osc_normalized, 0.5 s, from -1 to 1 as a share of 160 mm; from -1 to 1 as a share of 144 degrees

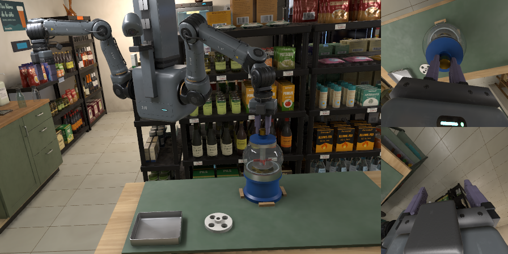R 429 -345 509, 0 0 -100, 0 -100 0, 94. L 211 621 295, 0 0 -100, -8 100 0, 27. Base. Camera 1256 967 716, -79 -51 -34, -52 85 -7

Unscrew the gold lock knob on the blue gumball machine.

[0.000, 0.000, 0.000, 0.000, 0.000, 0.000, -1.00, 0.000, 0.000, 0.000, 0.000, 0.000, 0.129, 0.22, 0.000, 0.000, 0.000]
